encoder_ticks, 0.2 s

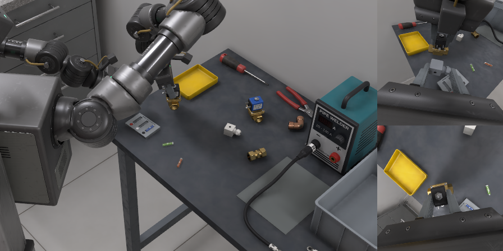R joints -55 141 37 119 -63 -2 58, 489 -396 94, 15 -24 -96, -97 -22 -9, 30. L joints 80 -9 -100 86 -21 -19 -96, 464 -298 88, 17 -84 -52, -98 -14 -10, 48. Torso joints 721. Camera -929 -554 1360, 71 5 -71, 9 -100 2
1421,3654,2472,3397,1330,2021,2704,30,2954,1951,912,3026,1812,1833,950,48,721

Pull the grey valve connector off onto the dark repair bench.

1437,3599,2430,3314,1358,2028,2468,0,2924,1917,909,2937,1841,1858,936,39,721
